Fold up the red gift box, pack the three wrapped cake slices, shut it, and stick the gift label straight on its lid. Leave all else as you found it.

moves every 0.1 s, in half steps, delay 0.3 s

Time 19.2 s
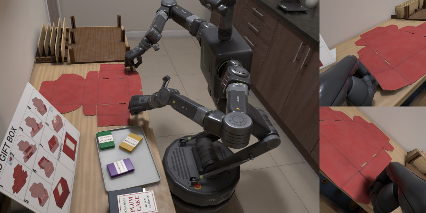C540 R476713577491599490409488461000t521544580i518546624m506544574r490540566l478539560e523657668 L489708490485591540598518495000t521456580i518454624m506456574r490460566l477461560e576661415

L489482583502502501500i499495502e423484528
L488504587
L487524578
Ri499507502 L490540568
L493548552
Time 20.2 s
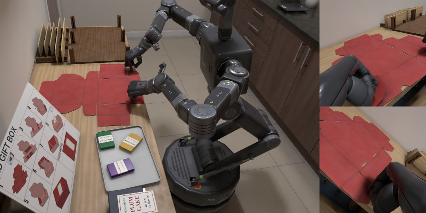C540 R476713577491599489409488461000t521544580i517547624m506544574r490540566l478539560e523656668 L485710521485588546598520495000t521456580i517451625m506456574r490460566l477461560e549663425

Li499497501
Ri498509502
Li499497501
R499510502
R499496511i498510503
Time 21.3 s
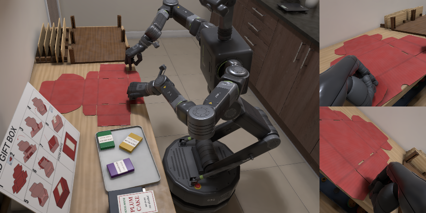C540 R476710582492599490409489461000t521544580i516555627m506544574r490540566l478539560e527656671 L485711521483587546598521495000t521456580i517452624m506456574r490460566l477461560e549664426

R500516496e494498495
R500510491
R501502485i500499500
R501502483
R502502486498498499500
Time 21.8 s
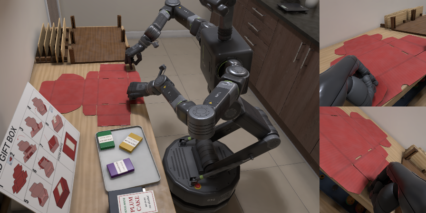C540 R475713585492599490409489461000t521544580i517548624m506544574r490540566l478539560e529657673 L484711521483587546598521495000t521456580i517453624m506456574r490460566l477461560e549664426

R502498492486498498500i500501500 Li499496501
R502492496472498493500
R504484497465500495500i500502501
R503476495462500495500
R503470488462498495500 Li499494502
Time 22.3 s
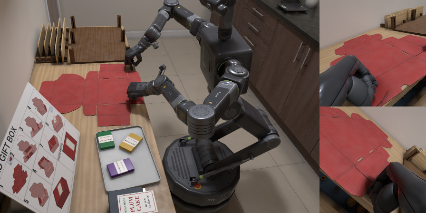C540 R475714583493599487408488461000t521544580i517546624m506544574r490540566l478539560e528657672 L484711521483587546598521495000t521456580i517453624m506456574r490460566l477461560e549664426

R505464480464498496500i499504501
R508456464473498496500
R508454451 Li499494501
R507458433i499504501e454478476
R508472422498500499500i499505502e439478465
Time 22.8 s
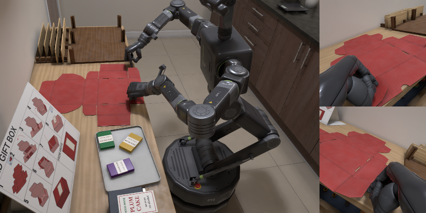C540 R476706581497590456408481467000t521544580i518546624m506544574r490540566l478539560e538660679 L484711521483587546598521495000t521456580i517453624m506456574r490460566l477461560e549664426

R511494417e427488448 Li498493502
R513516417e428500446 Li499494501
R511534426 Li498493502
R506542441i500502500 Li499494501
R503532466 Li499493502
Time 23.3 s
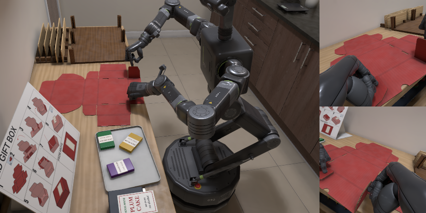C540 R479700563499588452408481467000t521544580i517550625m506544574r490540566l478539560e522657668 L485711521483587546598521495000t521456580i517453624m506456574r490460566l477461560e549664426

Ri500501500 Li499493501
Ri500499500 Li498492502
hold
Li498491502
hold
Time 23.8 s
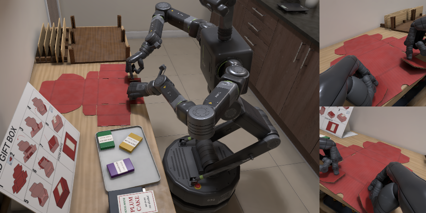C540 R480707552499588452408481467000t521544580i517552625m506544574r490540566l478539560e515661662 L485711521483587546598521495000t521456580i517453624m506456574r490460566l477461560e549664426

Ri500498500 Li498490502
R497504501 Li498489502
Ri500498499
Ri500498499 Li498488502
hold
Li498488503
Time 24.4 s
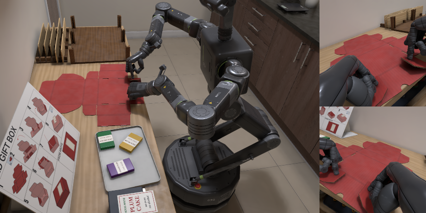C540 R480707552499588452408480467000t521544580i517549625m506544574r490540566l478539560e515661662 L485711521483587546598521495000t521456580i517452624m506456574r490460566l477461560e549664426

Li498487503
R499508497
R500526491 Li498488502
R501536489
R499532493
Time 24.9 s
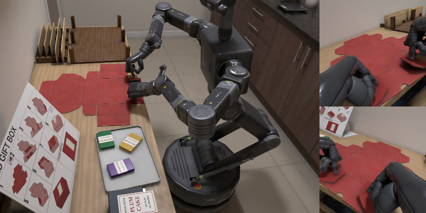C540 R480707552499588452408480467000t521544580i518546624m506544574r490540566l478539560e515661662 L485711521483587546598521495000t521456580i517451625m506456574r490460566l477461560e549664426

R499520497i499503501 Li498488502
Ri499503501 Li498487502
R500506500504500497500i499504501 L499504502497498496500
R499482502507500499500i499504501e495474496 L498480504493498497500
R497458512511500501500i499505502 L499456493488500497500
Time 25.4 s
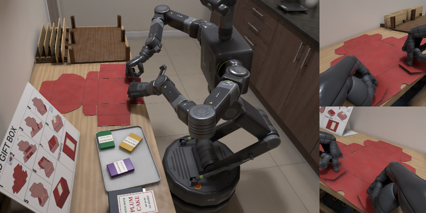C540 R480711551498587451408479467000t521544580i518545623m506544574r490540566l478539560e514664660 L485711521483587546598521495000t521456580i517451625m506456574r490460566l477461560e549664426

R496438531513500502500 L504438473486500498500i498491501
R498444552514500502500 L513444449486500498500i500501500
R496458569514500502500i500501500 L516458433486500498500i501504499
R487478578514500502500 L509478420486500498500i501505499e563480470
R473490585514500502500 L496490410486500498500i501507498e565490471
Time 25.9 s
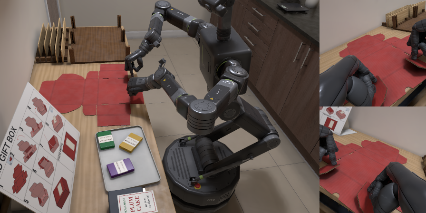C540 R479702557497592460408482465000t521544580i517549625m506544574r490540566l478539560e517656663 L485702515485592537598518494000t521456580i516442627m506456574r490460566l478461560e551656424

R450500565515500501500 L471500416486502498500e542496482
R419506530515500501500i500502501 L434506433486500498500e497494501
R398508500514500502500e452480457 L405508453487500498500e457486522
R389514492514500502500e441482443 L393512460486500498500i500501500
R390510490514500502500e443484442 L393512460486500498500
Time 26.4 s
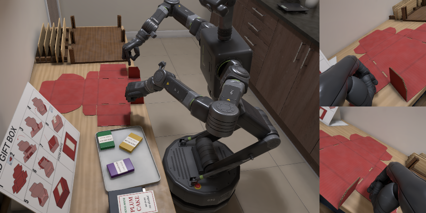C540 R471700574496595470408485464000t521544580i518546624m506544574r490540566l478539560e526654671 L483699496487595527598516492000t521456580i517451625m506456574r490460566l478461560e563654419

R394510490514500502500e445490439 L396512462485500499500
R397508489514502504500e447496435 L401510462487500500500
R403508490511502505500e451500435 L406508465488500501500
R416508491509502504500 L419508470489498499500
R432506494507500503500 L435506478491498500500
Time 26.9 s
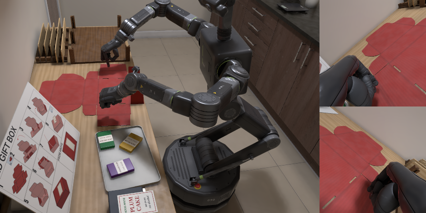C540 R443703572495598483409489461000t521544580i518548625m506544574r490540566l478539560e513650657 L456703485490598515599512490000t521456580i517452624m506456574r490460566l478461560e550651426

R458502496505500503500 L458502487493500501500
R483500499
hold
hold
hold
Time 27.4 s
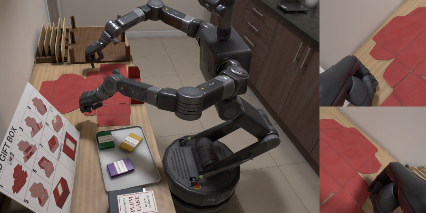C540 R425705570493599490409490461000t521544580i518548625m506544574r490540566l478539560e504651644 L439705478491599508599510489000t521456580i517452624m506456574r490460566l478461560e538651435

hold
L500500500
R503498499
R504496500
hold
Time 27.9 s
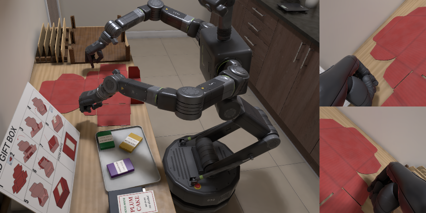C540 R425705570493599490409489461000t521544580i518548625m506544574r490540566l478539560e504651643 L439705478490599507599511489000t521456580i517452624m506456574r490460566l478461560e538651435

hold
hold
R505514503 L505514504
R509530504503502499500 L505530509
R507538503 L505538509
R504530502500500500500 L503530508
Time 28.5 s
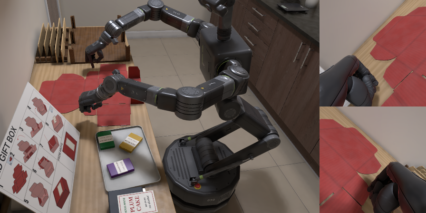C540 R425705570493599490409489461000t521544580i518548625m506544574r490540566l478539560e504651644 L439705478490599507599511489000t521456580i517452624m506456574r490460566l478461560e538652435

R503528499 L502522505
R502522501 L502516505
R504514500e496502494 L502508510
Ri499501500 L500502513
L499502517
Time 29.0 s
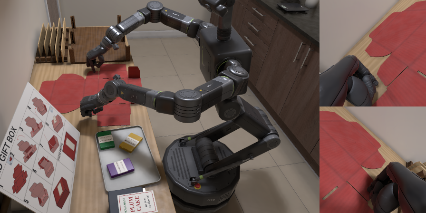C540 R426713571493599490408490461000t521544580i518547624m506544574r490540566l478539560e503654644 L439713480490599507599511489000t521456580i517452624m506456574r490460566l478461560e537655435

R504514502i499501500 L498500514503500499500
R504514502i499502501 L500496509514500502500e502504496
L502490505527500504500i500498501
L503482504535500506500
Ri499504501 L500476504539502505500i500498501
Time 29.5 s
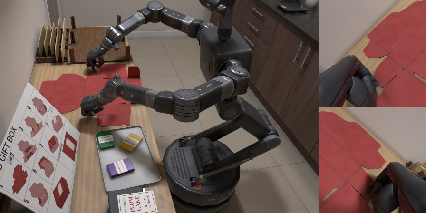C540 R426713570492599490408489461000t521544580i518546624m506544574r490540566l478539560e503654644 L439714482490599508599511489000t521456580i517454624m506456574r490460566l478461560e535655437

L499468511539502505500
Ri499505501 L498460519535500505500i499497501
Ri499505502 L497452534524500505500i499496501
Ri498507502 L497452549
Ri498507503 L494458570504502500500e473474525
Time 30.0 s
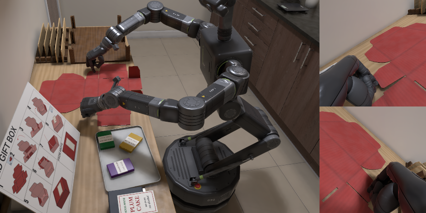C540 R426713571492599490408489462000t521544580i518546624m506544574r490540566l478539560e503654644 L439710482487593535598517493000t521456580i517454624m506456574r490460566l478461560e540660431

Ri499504501 L490472582i499495501e467470533
Ri499505501 L489492585502500501500
Ri499502501 L489512583
Ri499504502 L491532575i499495502
L493544561i499494502
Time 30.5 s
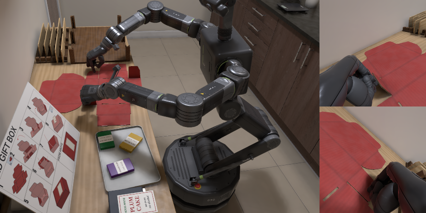C540 R426713571492599490408489461000t521544580i517547624m506544574r490540566l478539560e503654644 L437700496485588545598519495000t521456580i517453624m506456574r490460566l478461560e537657435

Ri499504501 L496548540i499496501
Ri499506502 L498544523e485514517
L499534511i500498500
L500524504i500499500
Ri499507502 L504518502i500499500
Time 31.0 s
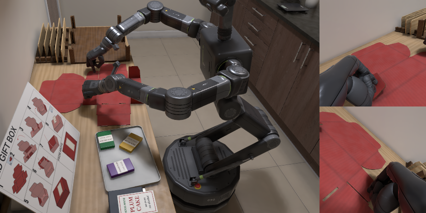C540 R426713571492599490408489461000t521544580i518546624m506544574r490540566l478539560e503654644 L435708513485588545598519495000t521456580i517448626m506456574r490460566l478461560e529659443

L504518502i500501500
Ri499506502
hold
Li500501500
R502506505i498507502 L504518502i500501500
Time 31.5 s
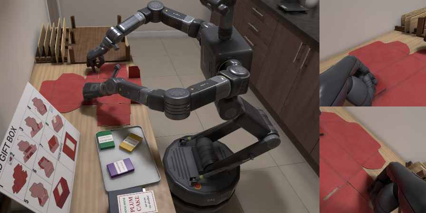C540 R426713571492599490408489461000t521544580i517547624m506544574r490540566l478539560e503654644 L434711514483587546598521496000t521456580i517449625m506456574r490460566l478461560e528661444

R502490514 Li500502500
R500482529 Li500502499
R496480540i500502500 Li500502499
R498492537500502500500i501496499
R500506520i501495499 Li500499500
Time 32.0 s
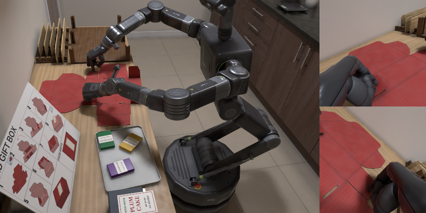C540 R426711573493599490408490461000t521544580i516553626m506544574r490540566l478539560e504653645 L434711514483587546598521496000t521456580i517452625m506456574r490460566l478461560e528661444

R502516501
R500518496 Li500499500
R502512492 Li500503499
R503506488i500499500 Li500504499
R505504485i500499500
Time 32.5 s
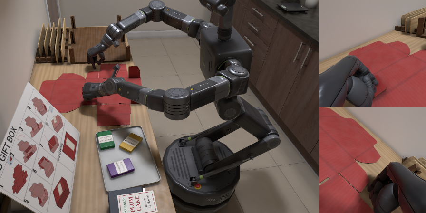C540 R426713578493599490408490462000t521544580i517549625m506544574r490540566l478539560e506654648 L434711514483587546598521496000t521456580i517450625m506456574r490460566l478461560e528661444

R503504484 Li501504498
R503500488494500499500 Li500503499
R504496491479498497500i500501500e506508512
R505490494467498495500i500502501 Li500501499
R505480494462498496500i500501500 Li501505498
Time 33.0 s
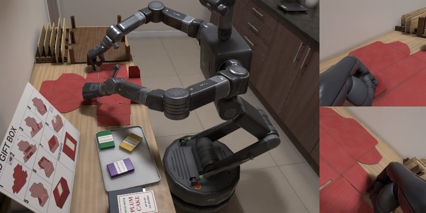C540 R425713576492599490408489463000t521544580i517546624m506544574r490540566l478539560e505655647 L434711514483587546598521496000t521456580i517451625m506456574r490460566l478461560e528661444

R505472489462500495500i499502501
R503466484462500495500 Li500502499
R505458471469498496500i499503501 Li501504498
R507452457481498498500 Li501505498
R511456434492498498500i499505502e486480478 Li501503499
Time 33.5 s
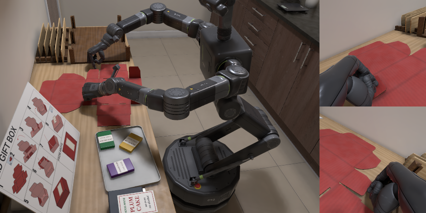C540 R426710576496593464407483467000t521544580i518545623m506544574r490540566l478539560e508659653 L434711514483587546598521496000t521456580i518455623m506456574r490460566l478461560e528661444

R515470416i499504502e476472462 Li501504498
R518494405i499505502e471480453 Li501507497
R518524405i499507502e469492448 Li501507497
R514552414i499507502e471504449 Li501507497
R511570430i499506502 Li501508496
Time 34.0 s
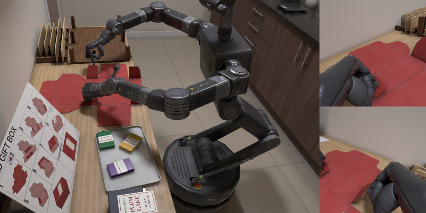C540 R427697563497588452407479468000t521544580i518543623m506544574r490540566l478539560e507657651 L434711514483587546598521496000t521456580i518455623m506456574r490460566l478461560e528661444

R508548446i499507502 Li501508496
R509542467 Li501509496
R506536483 Li502509496
R503530493i499504501
R502520501
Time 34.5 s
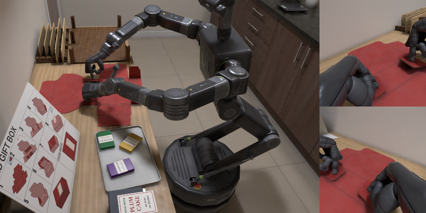C540 R430709544498588453407481468000t521544580i517550625m506544574r490540566l478539560e500659638 L433712514484587546598521496000t521456580i519460621m506456574r490460566l478461560e528661444

Ri499504501 Li501506496
R502508501 L504502502497500496500i501506497
R501484503507500499500e497478492 L504478502493502497500i501505497
R500458513512500499500 L504452491490502498500i500501500
R498436532513500502500 L507434470487500500500i500502499
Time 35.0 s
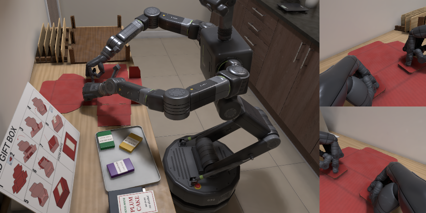C540 R430711543497588452408479468000t521544580i517549625m506544574r490540566l478539560e500660637 L434712514484587546598521496000t521456580i519461621m506456574r490460566l478461560e528661444

R499442555514500502500i500501500 L513442449485500499500i499494503
R496458569514500502500i500499500 L515458432486500498500
R508474568513500502500 L516478419486500498500i498494502e526482473
R533478556 L519490409484500497500i499496501e533488467
R561484531i500499500 L535498408483500499500i499496501e544492459
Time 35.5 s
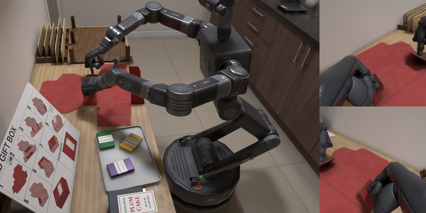C540 R429701552497592461408482466000t521544580i517548625m506544574r490540566l478539560e501653640 L436701506486592536598518493000t521456580i519459622m506456574r490460566l478461560e530654442

R580492498 L560506415484500497500i500498501e556494451
R584506467i500499500 L579512422484500497500i500501500
R577518444 L586516426484500497500i500501500
R560526433e479504470 L582516430483500499500i500499500
R548528432e474504461 L575516434484500497500
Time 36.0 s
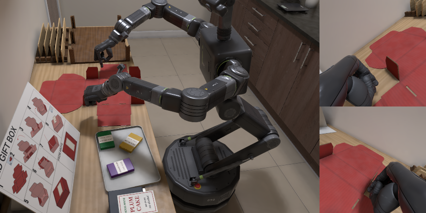C540 R441698560496594465408483466000t521544580i517547624m506544574r490540566l478539560e508650651 L445700484488597523599515491000t521456580i518453624m506456574r490460566l478461560e541651432

R538524443 L567512443486500498500
R530518455 L554508457488500497500
R521514470 L537506473i499498501
R510504487 L519502489496500498500i499498501
hold
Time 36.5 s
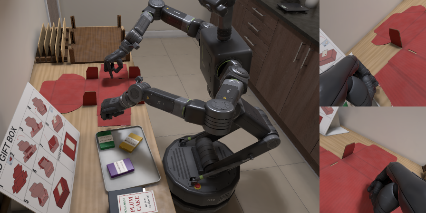C540 R455704544496594465408483466000t521544580i517548624m506544574r490540566l478539560e505650645 L464704467489599510599512490000t521456580i518454624m506456574r490460566l478461560e560652420

hold
hold
L501496503
hold
hold
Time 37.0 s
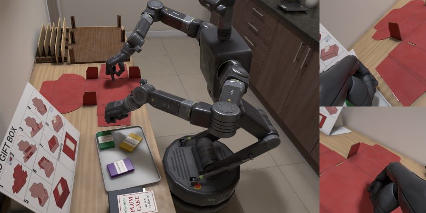C540 R456705542496594465408483465000t521544580i517548624m506544574r490540566l478539560e503652643 L468705464490599508599511489000t521456580i517452624m506456574r490460566l478461560e565653418

R501498503 L501496503
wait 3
R503514504500498500500 L503516504
R503530504 L504534506
R501538503500498500500 L503540508
R499532502 L501532507
R502530501e497510496 L502522505
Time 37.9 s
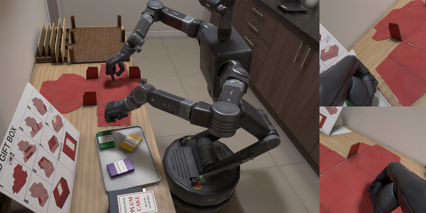C540 R456706542496594465408483465000t521544580i517548624m506544574r490540566l478539560e503652643 L468705464490599508599511490000t521456580i517452624m506456574r490460566l478461560e565653419

R504526502e497510496 L502516505
Re497510496 L500508509
R505520503 L499504511e488492506
R504520502502500496500 L498502514e488492506
L498502514
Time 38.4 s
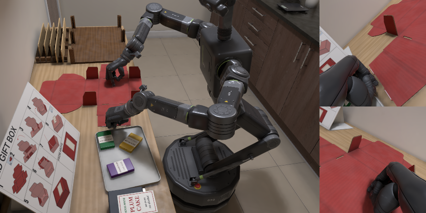C540 R456713542496593465408482464000t521544580i517547624m506544574r490540566l478539560e502656643 L468713466490599508599511489000t521456580i517452624m506456574r490460566l478461560e564656419

L500498509513500502500
L502492505528502502500i500498501
Ri500502501 L502484505536502504500
L501474507535502506500i500498501
Ri499503501 L498466514531500506500
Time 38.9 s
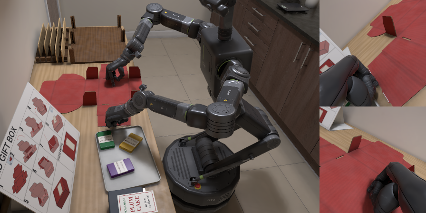C540 R456713542496593465408482464000t521544580i517546624m506544574r490540566l478539560e502657643 L468714467489599510599511490000t521456580i517454624m506456574r490460566l478461560e563655419

Ri499504501 L499458522526500506500i499497501
R506518501 L496452536518500504500i499496501
Ri499504501 L494450550511502501500
L492458569
Ri499505502 L490472582e458474518
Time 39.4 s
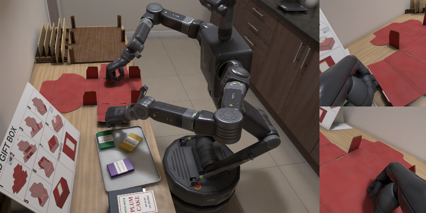C540 R456713542496593465408482464000t521544580i517546624m506544574r490540566l478539560e502657643 L467708468486592536598518494000t521456580i518454624m506456574r490460566l478461560e569658417

L489488583i499495502
L492504574
Ri499505502 L498522532502500501500i499495502
L502536487504500502500
L505548467506500501500
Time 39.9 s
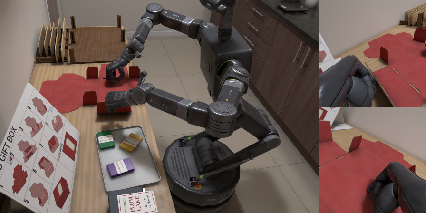C540 R456713542496593464408482464000t521544580i517547624m506544574r490540566l478539560e502657643 L465699484486590540598518494000t521456580i517453624m506456574r490460566l478461560e561654420

L504556469506500501500
Ri499505502 L501548483506500501500
L501532494i500498501
L500514504502500501500
L499502511i500499500
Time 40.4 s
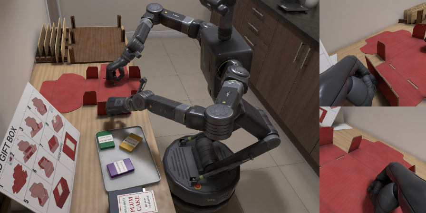C540 R456713542496593465408482464000t521544580i517547624m506544574r490540566l478539560e502657643 L465710483485589544598519495000t521456580i517451625m506456574r490460566l478461560e562659419

L498490513e491490505
L498482513
Ri499506502 L498472513i500501500
L498468514
Ri499507502 L499464517
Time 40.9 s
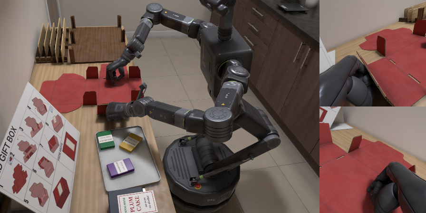C540 R456713542496593465408482464000t521544580i517547624m506544574r490540566l478539560e502657643 L465713483485588545598520495000t521456580i517450625m506456574r490460566l478461560e561660419

L499462522
L497460525i500501500
L497462530
Ri499507502 L497468530
L497474525
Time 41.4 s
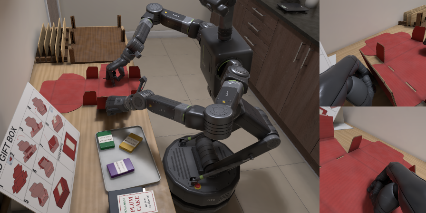C540 R456713542496593465408482464000t521544580i517547624m506544574r490540566l478539560e502657643 L465706486484588545598520495000t521456580i517451625m506456574r490460566l478461560e561657420

Ri499508502 L499484517i500501499
Li500501499
Li500501500
Ri498509503 Li499497501
Li500501500
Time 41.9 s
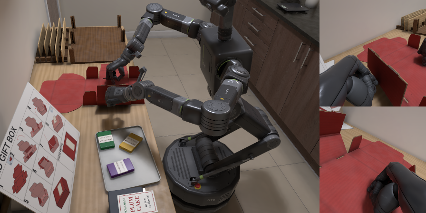C540 R456713542496593465408482464000t521544580i517547624m506544574r490540566l478539560e502657643 L464699492485588545598520495000t521456580i517452624m506456574r490460566l478461560e558654421

hold
Ri499507502 Li500499500
Ri499507502 L501490485496500500500i500501499
L505472456486500498500
R504512502 L506444450479500497500i500497501e520466496
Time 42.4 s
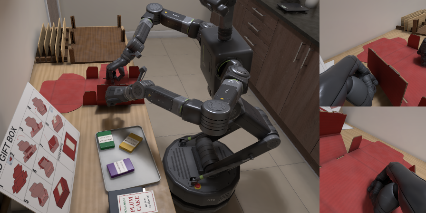C540 R456713542496593465408482464000t521544580i517548624m506544574r490540566l478539560e502656643 L464699492485588545598520495000t521456580i517452624m506456574r490460566l478461560e558654421

R502498505504500497500i498508502 L506418474478500496500i499496501
R500480513505500498500i499507502 L498420519481500498500i500500501
R498458523506500501500 L493450567
R497448539508500502500i500498500 L489480599498500499500i500501500
R496460556508500502500i501496499 L489498608503500499500i500501500e437474545
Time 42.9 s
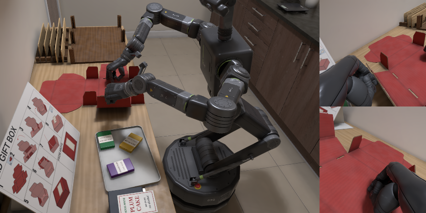C540 R456713542497594465408483464000t521544580i517550625m506544574r490540566l478539560e502656643 L465689484486593534598517493000t521456580i517450625m506456574r490460566l478461560e561649421

R491476571509500500500 L490514606504500502500e435482549
R490488577509500500500i501495499 L488532600504500502500e435496549
R490488577508500502500i500496499 L490554586e438514546
R491494575508500502500 L492576563e447530537
R491492575510500502500i500499500e535494539 L497582545e459538527
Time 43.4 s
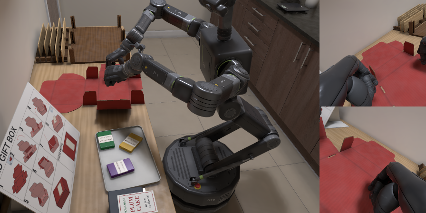C540 R455704554496596472408485463000t521544580i517551625m506544574r490540566l478539560e507649650 L462684505487594531598516493000t521456580i517451625m506456574r490460566l478461560e547641431

R491492575511500501500e534494536 L498576532e469538519
R491490575509500500500e535494534 L500560522
R491492575508500502500 L502550510
R492496574508500502500 L502538501
R493506572509500500500 L502534496
